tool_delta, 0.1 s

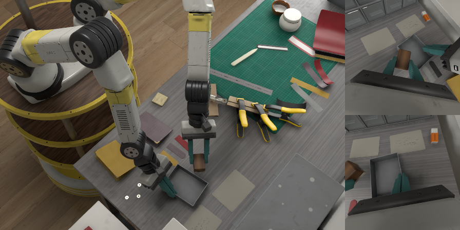R -3 1277 441, 45 84 -31, -57 0 -82, 1. L 90 1220 541, 4 85 -52, -100 1 -6, 39. Camera 1301, 0 86 51, 100 0 0

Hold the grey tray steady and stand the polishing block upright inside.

R500500501500500500499 L520514510489502515461
